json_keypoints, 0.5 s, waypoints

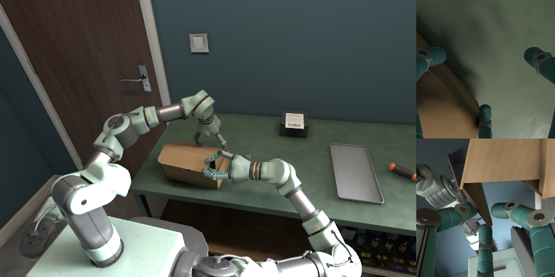R 429 -86 956, 4 99 -12, -67 -6 -74, 22, tips 0 -19 146, 14 8 145, -19 10 145. L 640 -44 908, 37 -3 -93, 93 -7 37, 101, tips 0 58 147, 50 -29 147, -51 -30 146. Base. Camera -180 -327 1580, 74 28 -61, 29 -95 -9
{"right": {"points": [424.6, -204.9, 970.4, 443.2, -84.5, 971.6, 415.2, -87.1, 940.8], "thumb": [0.0, -19.0, 146.0], "index": [14.2, 8.0, 144.5], "middle": [-18.6, 10.5, 145.5]}, "left": {"points": [596.2, -41.0, 1019.2, 696.2, -48.2, 929.8, 584.4, -40.3, 885.4], "thumb": [0.0, 57.5, 146.8], "index": [50.3, -29.3, 146.6], "middle": [-50.8, -30.0, 146.3]}, "base": [0.0, 0.0, 0.000]}

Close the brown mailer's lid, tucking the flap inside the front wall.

{"right": {"points": [423.9, -248.8, 977.1, 444.6, -128.4, 978.9, 411.0, -131.2, 946.7], "thumb": [0.0, -21.5, 146.8], "index": [18.6, 11.0, 146.5], "middle": [-18.3, 10.0, 146.8]}, "left": {"points": [596.1, -41.2, 1018.0, 696.4, -48.3, 928.9, 584.5, -40.2, 884.1], "thumb": [0.0, 57.5, 146.6], "index": [50.7, -30.2, 146.6], "middle": [-50.8, -30.1, 147.3]}, "base": [-0.1, 0.1, 0.000]}
